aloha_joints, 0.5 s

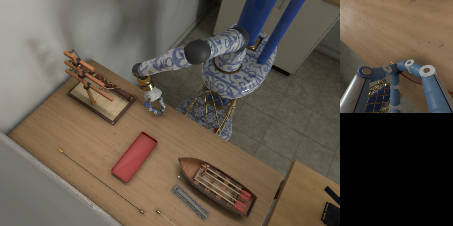R joints 8 62 -43 99 69 78 12, 450 -160 41, 9 56 -82, -12 -81 -57, 5, tips 0 -7 143, 12 3 144, -12 3 144. Torso joints 590. Base. Camera 964 157 1152, -42 -22 -88, -55 84 6
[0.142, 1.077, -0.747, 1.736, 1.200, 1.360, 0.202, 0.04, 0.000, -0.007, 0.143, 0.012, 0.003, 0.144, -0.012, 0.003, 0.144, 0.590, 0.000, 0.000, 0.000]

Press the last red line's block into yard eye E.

[0.134, 1.060, -0.759, 1.741, 1.189, 1.373, 0.212, 0.00, 0.000, -0.001, 0.140, -0.004, -0.002, 0.136, 0.003, -0.001, 0.136, 0.591, 0.000, 0.000, 0.000]
